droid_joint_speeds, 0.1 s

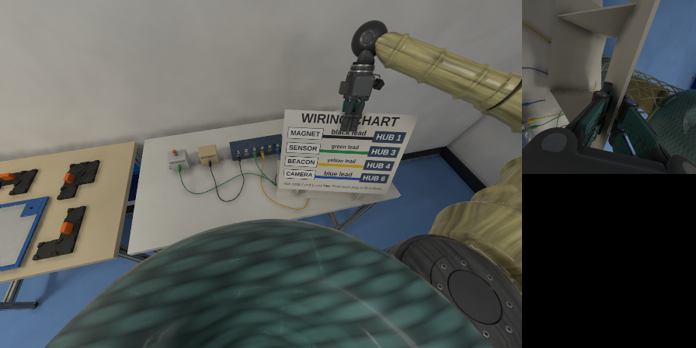R joints 89 76 97 116 -61 -111 -27, 514 -412 357, -47 15 -87, -83 26 49, 3. Torso joints 822. Base. Head -14 57. Camera 119 -21 797, 53 -13 -84, -24 -97 0

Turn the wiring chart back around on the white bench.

[0.04, -0.41, -0.06, -0.12, -0.08, -0.10, -0.37, 1.00, 0.000, 0.000, 0.000, 0.00, 0.00, 0.00]
